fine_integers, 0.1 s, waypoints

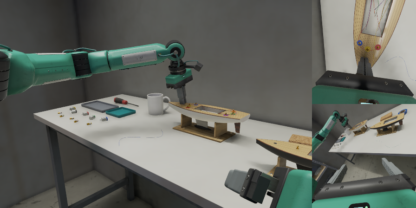R 608 -66 975, -2 90 -43, 89 -18 -42, 110. L 566 688 911, 14 14 -98, -69 -70 -20, 1. Camera 477 -300 1153, -2 97 -25, 100 1 -4
60798,-6613,97496,-17725,-10987,-6713,11000,56588,68775,91067,-27344,11181,-1145,99

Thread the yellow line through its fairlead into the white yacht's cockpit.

60799,-6552,97513,-17715,-10989,-6728,11000,56818,68422,91112,-27336,11167,-1182,502
